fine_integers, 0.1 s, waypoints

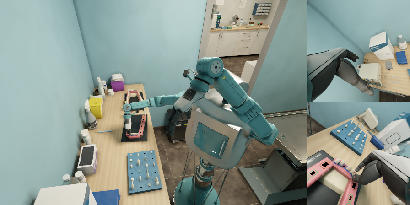R 305 -592 86, -3 -3 -100, 72 69 -4, 6, tips 15 31 124, 16 59 125, 7 44 68. L 485 -5 693, 8 0 -100, -100 0 -8, 96, tips 15 12 123, 21 -106 124, 4 -106 125. Base. Camera 873 234 1108, -59 -56 -58, -69 73 -1
30505,-59170,8557,-12209,-28750,570,558,1463,3094,12428,1566,5927,12535,675,4376,6817,48499,-497,69303,-21855,21822,-856,9600,1520,1199,12310,2117,-10567,12424,409,-10621,12529,0,0,0

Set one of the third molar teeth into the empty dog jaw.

30373,-55376,11567,-15399,-27604,980,1079,1471,2899,12427,1550,6540,12532,669,4369,6923,48480,-483,69310,-21890,21826,-797,9600,1520,1197,12310,2117,-10567,12424,409,-10621,12529,-69,-9,-3
